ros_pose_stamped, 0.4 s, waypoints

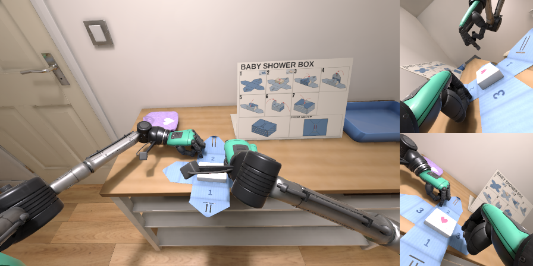R 451 22 97, 22 4 -98, 96 15 22, 0, tips 21 45 81, 17 49 125, 6 43 74, -10 40 66, -22 39 61. L 544 132 11, 9 -59 -80, -12 79 -60, 0, tips 21 -44 81, 18 -44 123, 6 -44 75, -10 -40 66, -23 -39 60. Base. Camera 167 22 470, 72 21 -66, 24 -97 -5
right_pose: {position: {x: 0.4508, y: 0.0219, z: 0.0970}, orientation: {x: 0.645, y: 0.756, z: 0.084, w: 0.071}}
right_gripper: {position: 0.0000}
right_thumb: {thumb_x: 0.0213, thumb_y: 0.0448, thumb_z: 0.0808}
right_index: {index_x: 0.0172, index_y: 0.0491, index_z: 0.1249}
right_middle: {middle_x: 0.0059, middle_y: 0.0433, middle_z: 0.0745}
right_ring: {ring_x: -0.0101, ring_y: 0.0402, ring_z: 0.0661}
right_little: {little_x: -0.0221, little_y: 0.0386, little_z: 0.0605}
left_pose: {position: {x: 0.5442, y: 0.1318, z: 0.0114}, orientation: {x: -0.069, y: 0.946, z: -0.316, w: 0.023}}
left_gripper: {position: 0.0000}
left_thumb: {thumb_x: 0.0207, thumb_y: -0.0439, thumb_z: 0.0805}
left_index: {index_x: 0.0178, index_y: -0.0441, index_z: 0.1227}
left_middle: {middle_x: 0.0059, middle_y: -0.0436, middle_z: 0.0746}
left_ring: {ring_x: -0.0103, ring_y: -0.0397, ring_z: 0.0664}
left_little: {little_x: -0.0225, little_y: -0.0391, little_z: 0.0598}
base: {forward: 0.0000, left: 0.0000, turn_left: 0.000}

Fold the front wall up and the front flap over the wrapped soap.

right_pose: {position: {x: 0.3959, y: 0.0120, z: 0.0682}, orientation: {x: 0.640, y: 0.751, z: 0.126, w: 0.107}}
right_thumb: {thumb_x: 0.0209, thumb_y: 0.0443, thumb_z: 0.0804}
right_index: {index_x: 0.0175, index_y: 0.0476, index_z: 0.1249}
right_middle: {middle_x: 0.0059, middle_y: 0.0432, middle_z: 0.0741}
right_ring: {ring_x: -0.0101, ring_y: 0.0399, ring_z: 0.0666}
right_little: {little_x: -0.0222, little_y: 0.0387, little_z: 0.0597}
left_pose: {position: {x: 0.5440, y: 0.1330, z: 0.0071}, orientation: {x: -0.069, y: 0.947, z: -0.313, w: 0.022}}
left_thumb: {thumb_x: 0.0206, thumb_y: -0.0440, thumb_z: 0.0806}
left_index: {index_x: 0.0199, index_y: -0.0350, index_z: 0.1186}
left_middle: {middle_x: 0.0059, middle_y: -0.0436, middle_z: 0.0745}
left_ring: {ring_x: -0.0103, ring_y: -0.0397, ring_z: 0.0663}
left_little: {little_x: -0.0226, little_y: -0.0386, little_z: 0.0606}
